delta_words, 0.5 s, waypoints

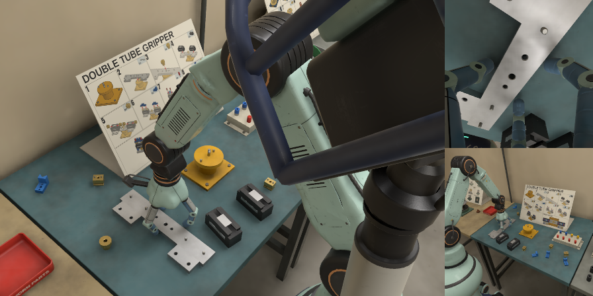R -61 868 654, 1 100 0, 63 0 78, 71, tips 0 -44 147, 38 22 146, -38 22 146. Base. Camera 889, 6 69 72, 100 -8 0

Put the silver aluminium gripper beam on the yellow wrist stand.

R down 11 away 1 tipaway 0 open 1t500500500i500500500m500500500 B500500500
